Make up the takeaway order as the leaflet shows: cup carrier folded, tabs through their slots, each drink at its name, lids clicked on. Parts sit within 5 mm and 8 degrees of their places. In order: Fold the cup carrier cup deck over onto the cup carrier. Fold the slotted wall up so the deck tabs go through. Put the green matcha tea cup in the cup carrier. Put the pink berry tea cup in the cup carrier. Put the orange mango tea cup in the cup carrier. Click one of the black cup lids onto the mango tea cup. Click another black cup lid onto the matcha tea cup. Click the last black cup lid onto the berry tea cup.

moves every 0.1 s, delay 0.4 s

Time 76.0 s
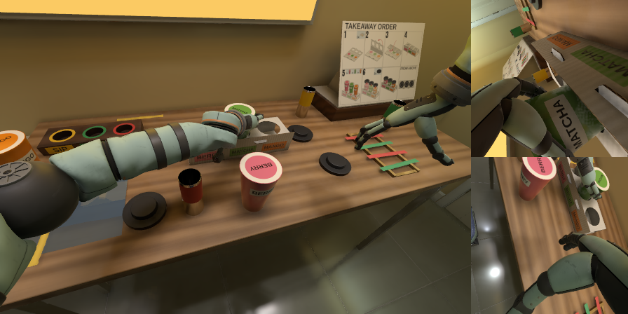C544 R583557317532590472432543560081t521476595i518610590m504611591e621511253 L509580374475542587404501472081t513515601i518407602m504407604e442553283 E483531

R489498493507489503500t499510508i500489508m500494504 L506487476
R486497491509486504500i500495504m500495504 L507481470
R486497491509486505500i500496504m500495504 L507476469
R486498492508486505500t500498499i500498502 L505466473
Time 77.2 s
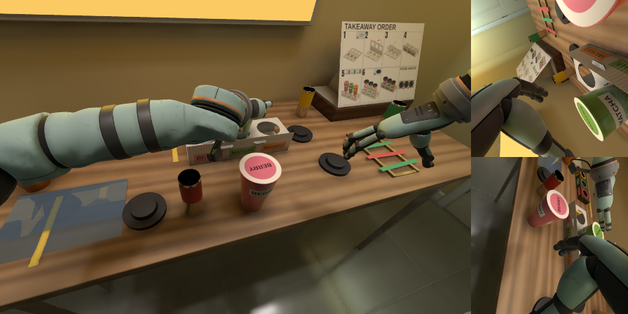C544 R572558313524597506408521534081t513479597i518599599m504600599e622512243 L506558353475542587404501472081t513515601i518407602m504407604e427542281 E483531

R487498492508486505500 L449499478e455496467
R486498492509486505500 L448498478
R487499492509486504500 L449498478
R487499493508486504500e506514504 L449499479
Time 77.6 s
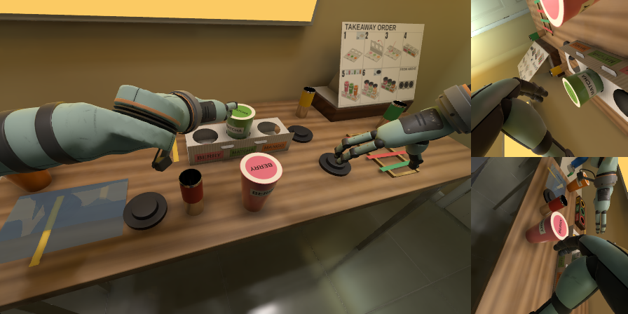C544 R566558311514596523402511515081t513479598i518599598m504600599e624515240 L486556344475542587404501472081t513515601i518407602m504407604e406541272 E483531

R487499493508486505500e507515505 L449499479
R488499493508485505500 L449498479
R488499493508486504500 L450498479
R487499493508486504500 L466499485
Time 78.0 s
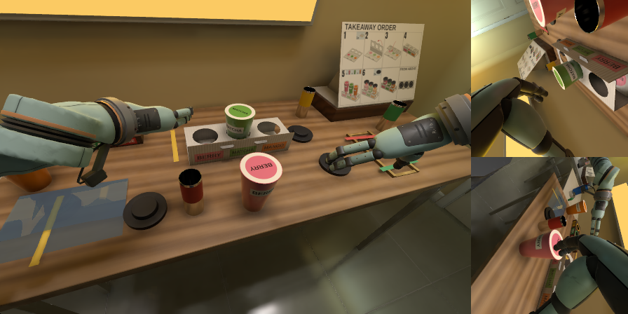C544 R560557309501593538400503495081t513479598i518599599m504600599e626518237 L464555334475542587404501472081t513515601i518407602m504407604e388540256 E483531

R488499493509486504500 L486499494
R489500494509486505500
R489500495508486505500e503514510
R488499494508485504500e505519513
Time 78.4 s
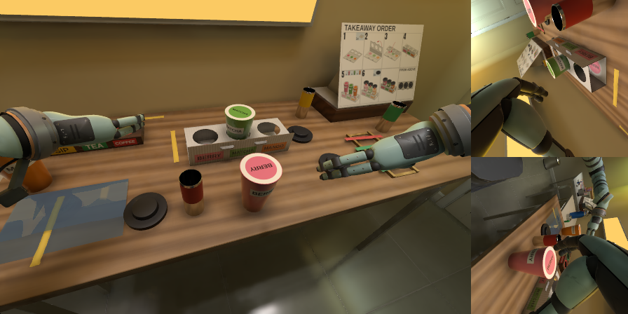C543 R554558307485587547404498473081t513479598i518599599m504600599e628524239 L442556326475542587404501472081t513515601i518407602m504407604e375537234 E483531

R487499493508485504500e504518514 L500498498
R485500493508486505500e502514515
R484503494508486505500e501509515
R484511499508488504500e499504518
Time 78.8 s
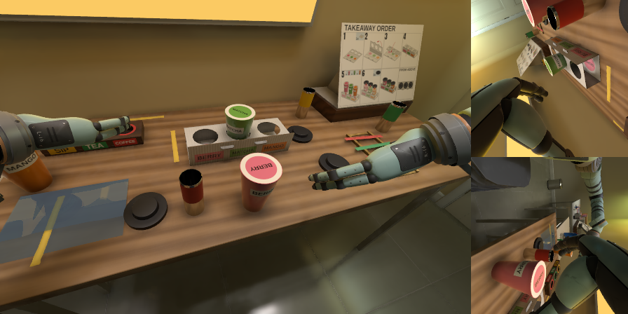C543 R548558304468578553412497453081t513479598i518599599m504600599e630528240 L439555325475542587404501472081t513515601i518407602m504407604e374536230 E483531

R485519504506490503500e498498520
R491515504504494502500
R497505501
hold
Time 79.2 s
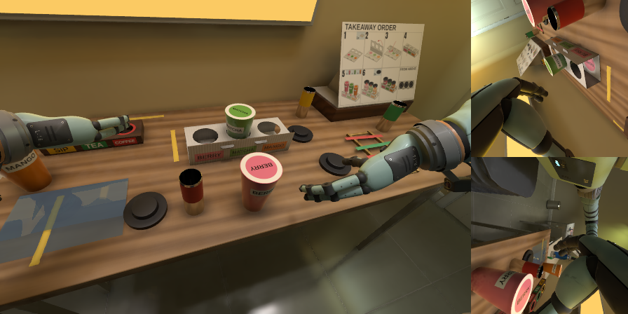C544 R541558302451569554425498434081t513479598i518599599m504600599e631534246 L439555324475542587404501472081t513515601i518407602m504407604e374535230 E483531

hold
hold
hold
R500499500 L500499500
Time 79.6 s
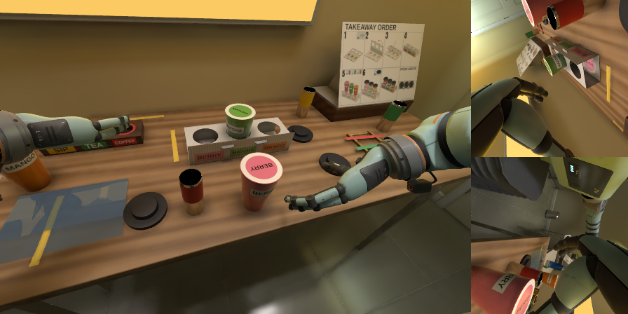C544 R537564303444564553432500427081t513479598i518599599m504600599e630534251 L439555324475542587404501472081t513515601i518407602m504407604e374535230 E483531

R500499500 L500499500
R500498500
L501499499
hold
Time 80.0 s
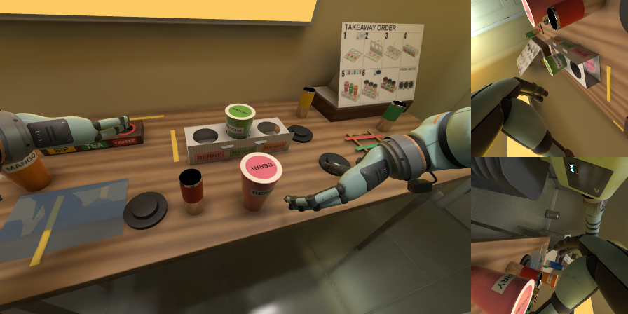C544 R537564304444564553432500427081t513479598i518599599m504600599e630534251 L439555324475542587404501472081t513515601i518407602m504407604e374535230 E483531

L500499499
R496501502t500504502i500496502m500496502
R487506511m500498501
R479511518t499500500i500498501
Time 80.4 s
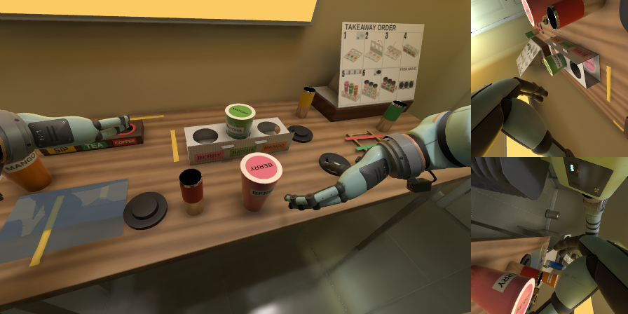C544 R537564304444564553432500427081t513479598i518599599m504600599e630534251 L439555325475542587404501472081t513515601i518407602m504407604e374536231 E483531

R477513521t500502501i500499500
R479513519t500507503i500495502m500497501
R483512514t500502501i500499501m500498502
R487511510t500504501i500498501m500498501
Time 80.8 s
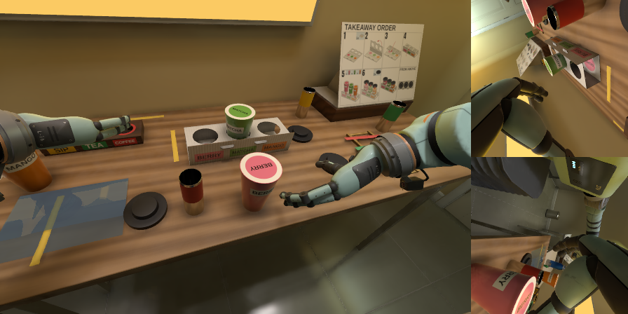C543 R534565306444564553432500427081t513482599i518596600m504598601e629532256 L439555325475542587404501472081t513515601i518407602m504407604e374536231 E483531

R490511508t500497499i500502500
R491511508500500500500
R491511507t500497499
R492509506
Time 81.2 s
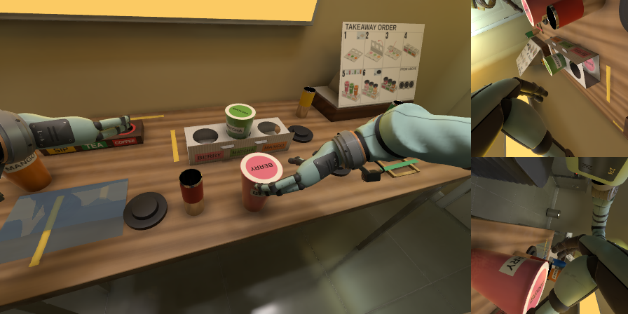C544 R525572315444564552432500427081t513486601i518593601m504596601e623526270 L439555324475542587404501472081t513515601i518407602m504407604e374536230 E483531

R496504503
hold
hold
hold
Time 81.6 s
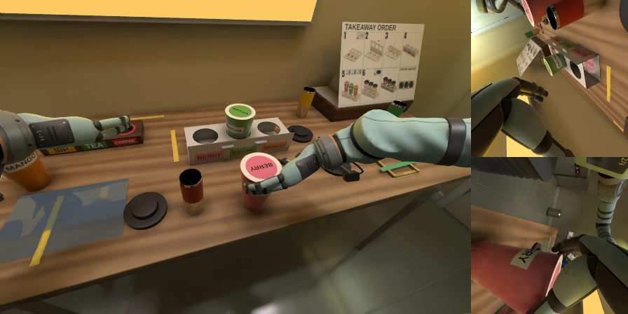C544 R521577319444564552432500427081t513484600i518595601m504595602e619525278 L439555324475542587404501472081t513515601i518407602m504407604e374536230 E483531

hold
Rt500501501i500496502m500500501
Rt500504503i500492504m500496503
hold
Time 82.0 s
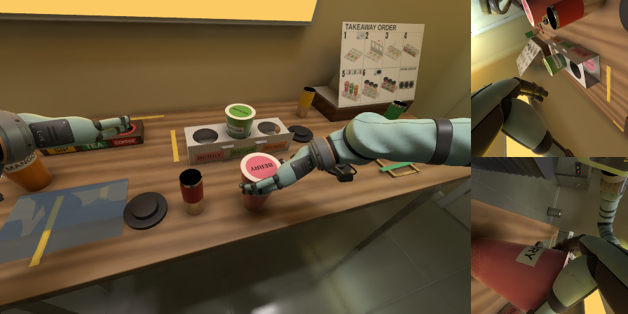C544 R520579320444564552432500427081t513483600i518595601m504595602e618525279 L439555324475542587404501472081t513515601i518407602m504407604e374536230 E483531

Rt500502501i500494502m500494502
Rt500500499i500501500m500494501
hold
R499498499m500495500
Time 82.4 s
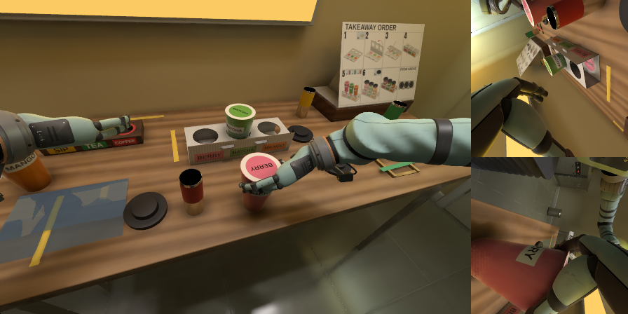C544 R520579320444564552432500427081t513484601i518590604m504593604e618525279 L439555324475542587404501472081t513515601i518407602m504407604e374536230 E483531

Rm500494500
Rm500494500
Rt500501501i500498501m500499501
Rt500509503i500494502m500498501
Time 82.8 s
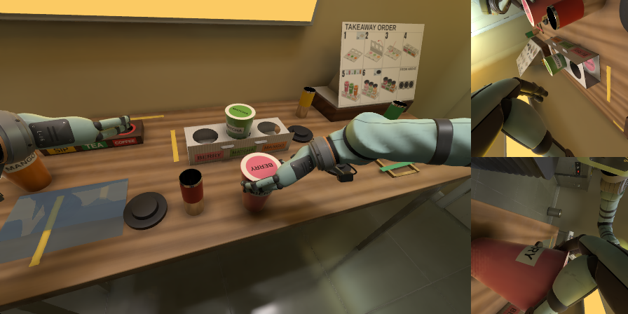C544 R520579320444564552432500427081t513485601i518590604m504586605e618525279 L439555324475542587404501472081t513515601i518407602m504407604e374536230 E483531

Rt500516504i499489503m500495501
Rt499517503i499489503m500493500
Ri499489502m500490499
Rt499512502m500489499
Ri500489502
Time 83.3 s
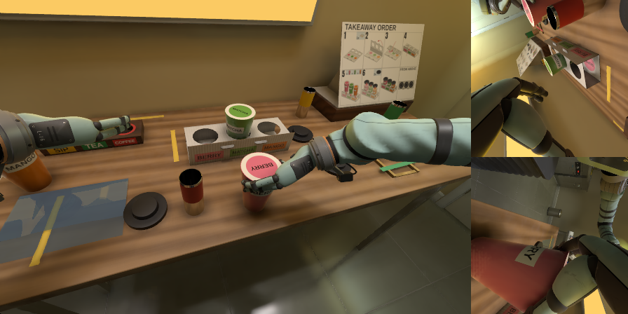C544 R520579320444564552432500427081t514488602i518587605m504584606e618525279 L439555324475542587404501472081t513515601i518407602m504407604e374536230 E483531

Ri500491502
hold
R500494499
R500488499
R500474499t497512502m500490500
R500459497
R500452497
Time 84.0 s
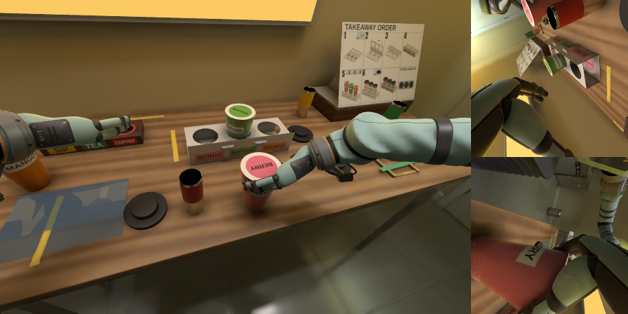C544 R520579320444564552432500427079t514492603i518584606m503583605e618525279 L439555324475542587404501472081t513515601i518407602m504407604e374536230 E483531

R500452498t495512502m500489500
R500452499500502500500
R499453499500504500500
R495458502500509501500
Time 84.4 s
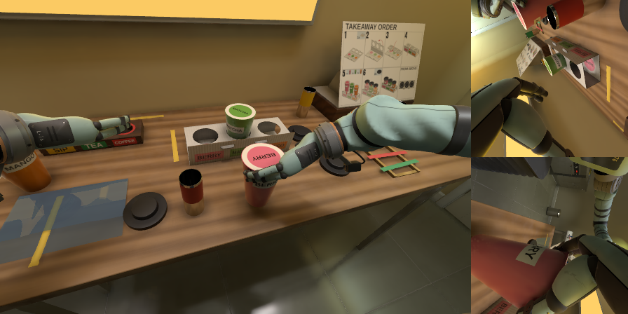C544 R520569319444564552432500427080t515492603i518584606m504583605e619523276 L439555324475542587404501472081t513515601i518407602m504407604e374535230 E483531

R490464506500514501500
R483474512501517500500
R477483518501517500500
R476491519500517500500
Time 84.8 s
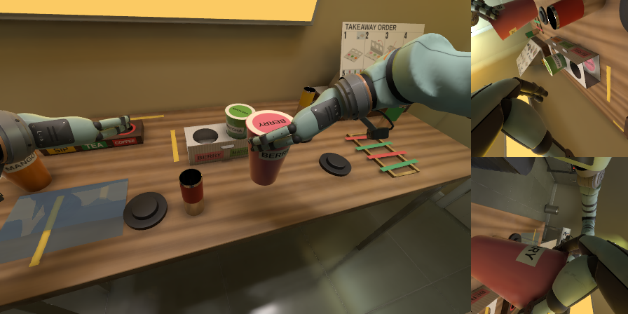C544 R520549320446565554430500429080t514491603i518584606m504583605e619521274 L439555324475542587404501472081t513515601i518407602m504407604e374536230 E483531

R479496516500518500500e479480513
R482497513501518501500e479479510
R483497512501518501500e477478509
R483498512500517500500
